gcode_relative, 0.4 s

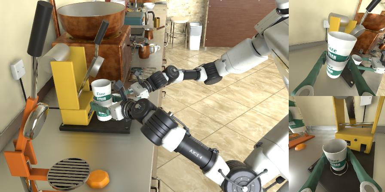R 832 -48 969, 78 57 -26, 60 -80 1, 60. L 832 146 1105, 72 -64 -26, -66 -75 0, 66. Camera 588 1013 1643, 9 -86 -50, -100 -9 -1

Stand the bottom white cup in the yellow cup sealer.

T1 G91 G1 X-0.3 Y-1.1 Z-10.0 A-0.3 B-0.1 C0.2 S100.0
T2 G91 G1 X-0.2 Y-0.5 Z-84.1 A-1.9 B-1.3 C-0.2 S63.1
